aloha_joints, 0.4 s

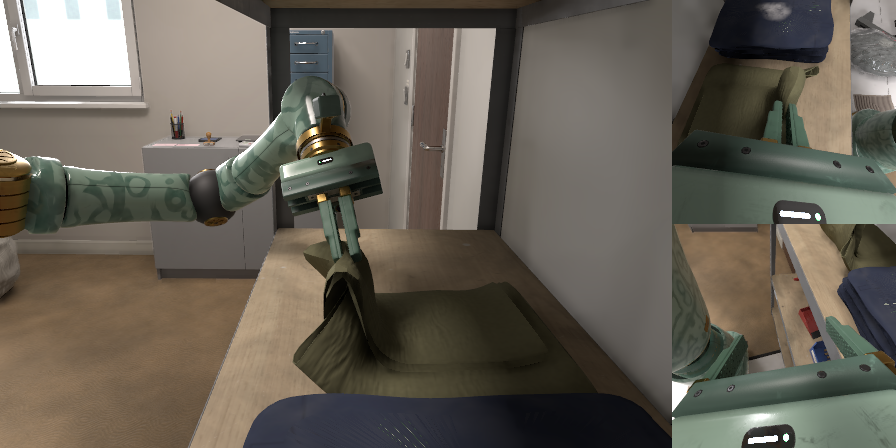R joints 31 74 10 144 -84 76 -61, 382 -178 971, 19 80 -57, 96 -3 28, 110. L joints 89 45 -42 96 -109 96 -74, 607 157 1001, 24 -72 -65, -96 -7 -26, 8. Torso joints 157. Camera 638 -344 1193, -8 95 -31, 100 8 0
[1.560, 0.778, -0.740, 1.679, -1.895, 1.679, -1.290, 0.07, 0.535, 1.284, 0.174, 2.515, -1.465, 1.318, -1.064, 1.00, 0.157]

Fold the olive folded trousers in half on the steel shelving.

[1.731, 0.659, -0.826, 1.368, -1.929, 1.711, -1.483, 0.05, 0.534, 1.283, 0.173, 2.515, -1.466, 1.318, -1.065, 1.00, 0.157]
